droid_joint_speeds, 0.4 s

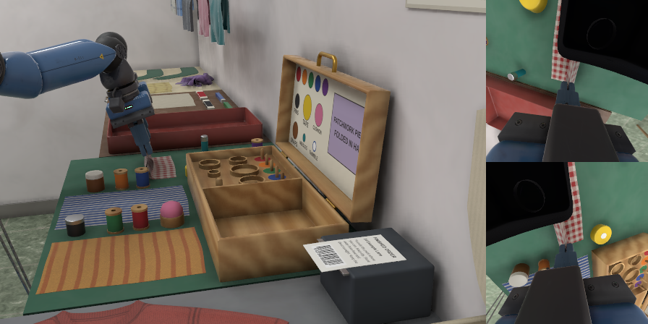R joints -50 21 73 -12 -83 -40, 450 152 828, 27 0 -96, 96 0 27, 2. L joints 12 -6 106 3 -85 -102, 450 279 829, 27 0 -96, -96 0 -27, 2. Torso joints 725. Base. Camera 453 -1056 1177, 17 94 -31, 98 -19 -3

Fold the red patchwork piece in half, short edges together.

[-0.16, -0.16, -0.03, -0.12, 0.22, 0.22, 0.98, 0.07, -0.25, -0.03, 0.05, 0.37, -0.08, 0.98, 0.000, 0.000, 0.000, 0.000]
